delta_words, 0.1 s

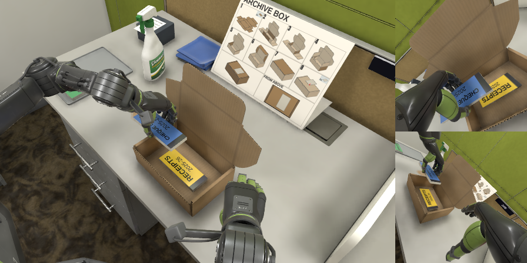R 77 608 303, 4 97 24, 18 -25 95, 96, tips 15 -12 123, 21 106 124, 4 106 126, -13 107 122, -28 104 102. L -98 646 568, 0 100 0, -73 0 -68, 52, tips 15 -16 124, 21 -83 125, 4 -83 125, -12 -83 122, -27 -79 109. Base. Camera 781, 1 76 65, 100 -1 0

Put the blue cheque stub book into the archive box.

R right 0 tipaway 0t500500500i500500500m500500500r500500500l500499500 L right 39 down 3 near 35 tipaway 0 close 15t500470492i500517498m501512498r500504499l500500500 B500500500
